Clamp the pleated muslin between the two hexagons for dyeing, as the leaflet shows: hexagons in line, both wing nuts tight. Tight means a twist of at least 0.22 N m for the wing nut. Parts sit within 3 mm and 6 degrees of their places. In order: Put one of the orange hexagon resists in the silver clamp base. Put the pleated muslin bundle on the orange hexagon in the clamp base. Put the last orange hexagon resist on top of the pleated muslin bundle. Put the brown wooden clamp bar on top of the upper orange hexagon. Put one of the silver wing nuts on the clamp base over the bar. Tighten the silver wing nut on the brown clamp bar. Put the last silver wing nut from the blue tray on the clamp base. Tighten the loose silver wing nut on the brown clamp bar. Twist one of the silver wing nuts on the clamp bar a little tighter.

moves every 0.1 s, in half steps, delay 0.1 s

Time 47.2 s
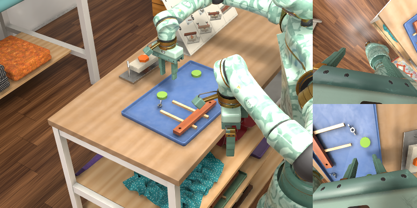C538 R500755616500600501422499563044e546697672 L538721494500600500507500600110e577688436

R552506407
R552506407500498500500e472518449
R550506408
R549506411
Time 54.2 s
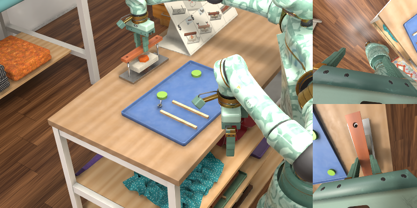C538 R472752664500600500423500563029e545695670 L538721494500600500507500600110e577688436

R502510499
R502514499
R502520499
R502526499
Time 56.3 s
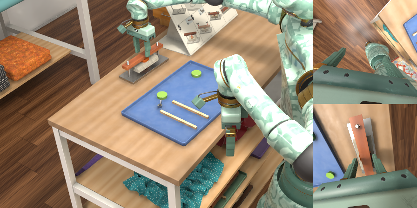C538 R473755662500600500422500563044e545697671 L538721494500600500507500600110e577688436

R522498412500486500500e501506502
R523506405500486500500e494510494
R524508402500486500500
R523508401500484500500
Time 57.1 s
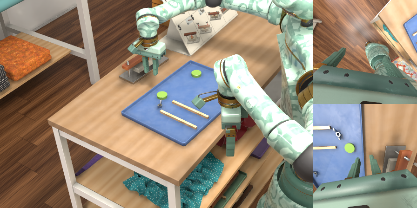C538 R483755624500600500411500546028e542697666 L538721494500600500507500600110e577688436

R523510405500486500500
R521520415500486500500
R518530429499488498500
R511532457
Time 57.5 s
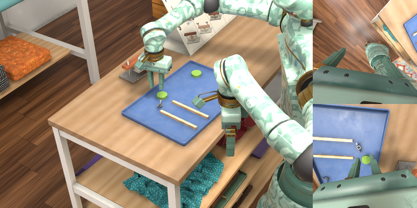C538 R488758604500600501407499536028e538698656 L538721494500600500507500600110e577688436

R505530484498498501500
R502516499
R503506501
hold
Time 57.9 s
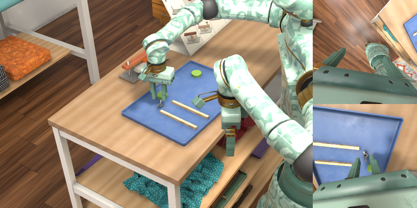C538 R489764598500600500406500533028e536702653 L538721494500600500507500600110e577688436

hold
hold
R499508503
R499518503
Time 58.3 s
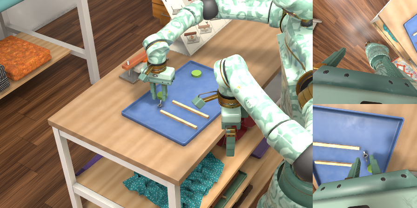C538 R489765598500600500406500533028e536702653 L538721494500600500507500600110e577688436

R499528503
R501534502502500499500
R501532502
R501522502
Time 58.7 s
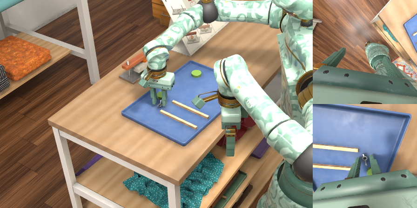C538 R489771598501600501406500533028e536705653 L538721494500600500507500600110e577688436

R503512501
hold
hold
R500498500500500500472
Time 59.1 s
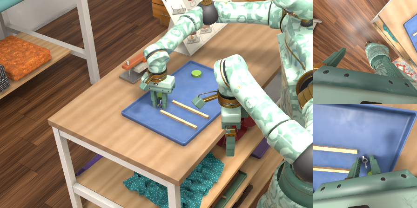C538 R489774599500600501406500533028e536707652 L538721494500600500507500600110e577688436

hold
hold
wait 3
R502488499
R502478499
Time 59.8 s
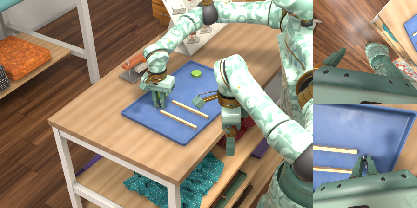C538 R489774599500600501406500533015e536707652 L538721494500600500507500600110e577688436

R502466499
R500458500
R500462500
R503474501
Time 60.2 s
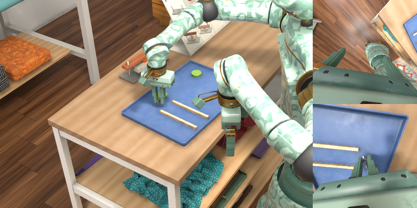C538 R489767598500600501406500533015e536703653 L538721494500600500507500600110e577688436

R501486502
R500494500
hold
hold
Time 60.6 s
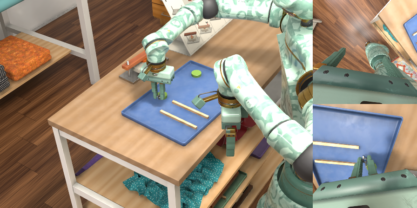C538 R489764599500600501406500533015e536701653 L538721494500600500507500600110e577688436

R501484502
R501466506498498501500
R501446527498490501500
R500438550500480500500
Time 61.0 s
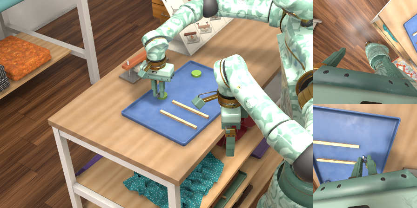C538 R489760599500600500406500533015e537699653 L538721494500600500507500600110e577688436

R500452573502472499500
R499474590502466499500
R498488599500462500500
R497494598500462500500
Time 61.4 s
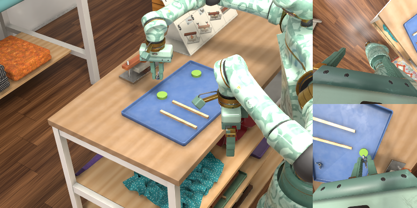C538 R489750614500600500401500513015e541692664 L538721494500600500507500600110e577688436

R498494599500462500500
R498494599502462499500
R498494599502462499500
R497494598500462500500
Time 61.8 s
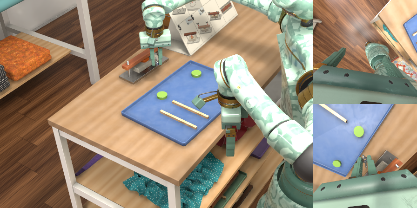C538 R487749636500600500401500484015e548690675 L538721494500600500507500600110e577688436

R497494598500462500500
R498494599503462501500
R498494599503462501500
R497494598501462502500
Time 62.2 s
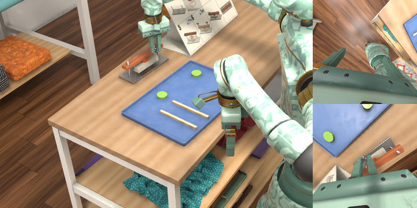C538 R486748657500600500410500457015e554689682 L538721494500600500507500600110e577688436

R498494595500462500500
R499494590502466499500
R499494569503474501500
R499496544501482502500
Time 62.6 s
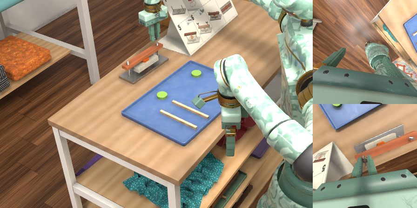C538 R485747678501600500425500434015e557689685 L538721494500600500507500600110e577688436

R500498521
R499500507500496500500
hold
hold
